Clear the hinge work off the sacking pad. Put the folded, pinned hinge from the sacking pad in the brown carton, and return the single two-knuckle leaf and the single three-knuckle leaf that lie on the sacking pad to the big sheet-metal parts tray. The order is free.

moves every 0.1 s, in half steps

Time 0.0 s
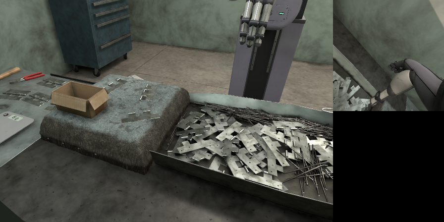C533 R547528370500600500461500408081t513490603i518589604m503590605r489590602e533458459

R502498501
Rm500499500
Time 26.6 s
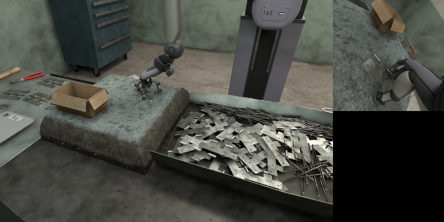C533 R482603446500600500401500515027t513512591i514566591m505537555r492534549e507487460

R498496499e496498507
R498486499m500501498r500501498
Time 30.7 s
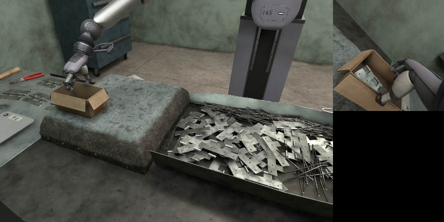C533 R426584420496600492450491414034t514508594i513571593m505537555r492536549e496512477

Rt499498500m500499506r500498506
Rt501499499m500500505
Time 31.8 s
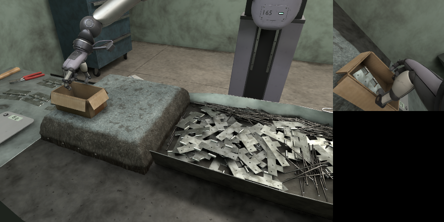C533 R426580420496600492450491414039t513504596i513576597m505537562r492534555e496510478

R503398502t500495507i500506508
R503398502t500493507i500506505
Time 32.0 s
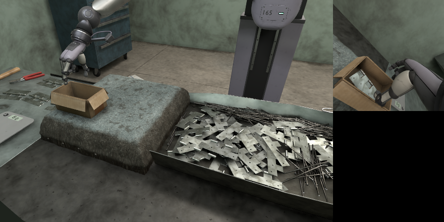C533 R426572420495600492451491414046t513500601i512581604m505537562r492534555e496504480

R502412504t500489503i500508501
R502440501t501491501
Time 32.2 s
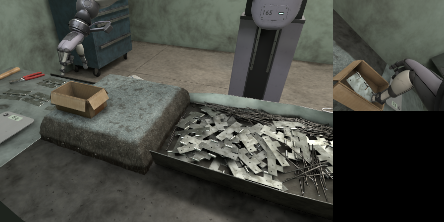C533 R426566420495600492450491414056t513493604i512587604m505537562r492534555e496499481

R502468501t500495500
Rt499498500
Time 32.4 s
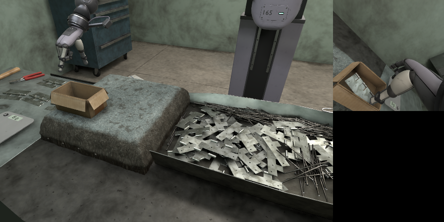C533 R426563420496600492450491414060t513490603i512589604m505537562r492534555e497497482

Rt499499500
hold
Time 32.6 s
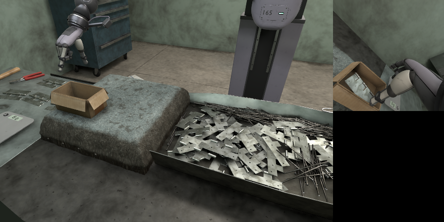C533 R426563420496600492450491414061t512490603i512589604m505537562r492534555e497497482

hold
hold
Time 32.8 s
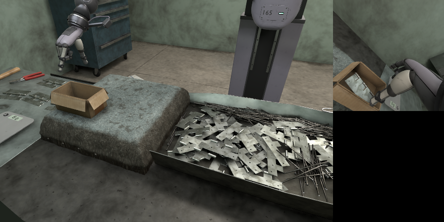C533 R426563420496600492450491414061t512490603i512589604m505537562r492534555e497497482

hold
hold
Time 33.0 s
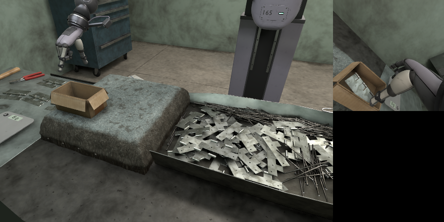C533 R426563420496600492450491414061t512490603i512589604m505537562r492534555e497497482

hold
hold
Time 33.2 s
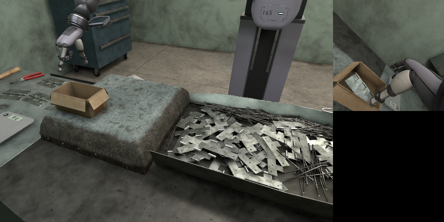C533 R426563420496600492450491414061t512490603i512589604m505537562r492534555e497497482

done
